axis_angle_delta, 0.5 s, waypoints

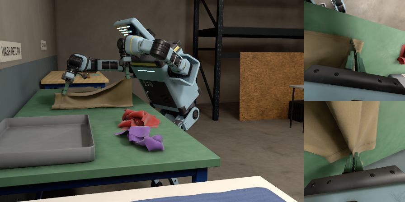R 716 -141 82, 41 2 -91, 49 84 24, 4. L 399 73 174, 4 20 -98, 49 85 20, 6. Base. Camera 1540 1526 339, -67 -72 -17, -73 68 1

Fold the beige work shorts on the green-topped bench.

right position: 0.0 0.1 0.0; rotation: -0.98 -0.12 -0.13 0.1; gripper: 0.0
left position: 0.0 0.1 0.0; rotation: -0.47 0.66 0.59 0.2; gripper: 0.3
base: -3.0 -5.4 0.0
